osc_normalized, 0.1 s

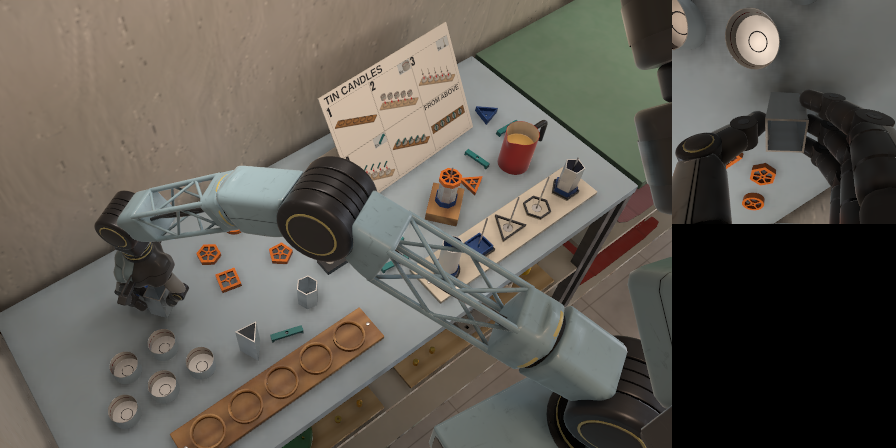R 745 542 75, 0 0 -100, 69 72 0, 36, tips 0 -30 176, 30 25 178, 0 30 178, -30 26 178. Base. Camera -69 531 1349, 52 -27 -81, -46 -89 0

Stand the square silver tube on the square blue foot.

[-0.027, -0.121, 0.068, 0.000, 0.000, 0.000, 0.72, 0.000, 0.000, 0.000, 0.000, 0.000, 0.000, 0.000, 0.000, 0.000, 0.000, 0.000, 0.000, 0.000, 0.000, 0.000]
